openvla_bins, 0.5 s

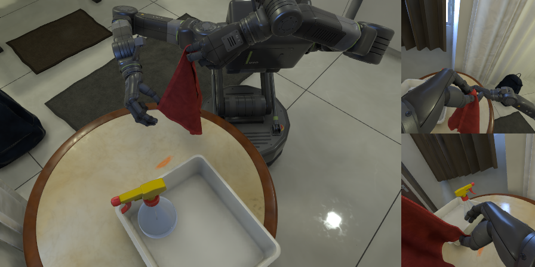R -125 -57 884, 73 66 19, -46 68 -57, 41, tips 15 19 125, 23 74 125, 6 75 126, -10 41 66, -22 39 59. L -20 -200 735, -61 2 79, 64 -58 51, 0, tips 14 -37 126, 23 -48 125, 7 -50 126, -10 -43 56, -22 -42 51. Camera 1581, 0 -57 -82

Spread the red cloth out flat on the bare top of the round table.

128 128 128 128 128 128 108 128 128 128 128 128 128 128 128 128 128 128 128 128 128 128 128 128 128 128 128 128 0 128 128 128 128 128 128 128 128 128 128 128 128 128 128 128
